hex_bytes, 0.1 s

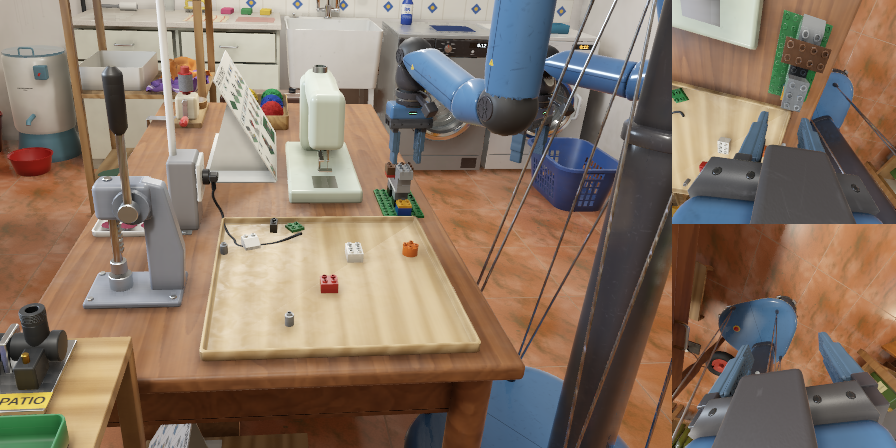R 493 472 1432, 0 100 0, 73 0 68, 94. L 172 445 1290, 0 100 0, 99 0 17, 44. Base. Camera 1353, 2 43 90, 100 -4 0

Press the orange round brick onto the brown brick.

8008008008008008000006BF7AB8387F57FA73E891800800800
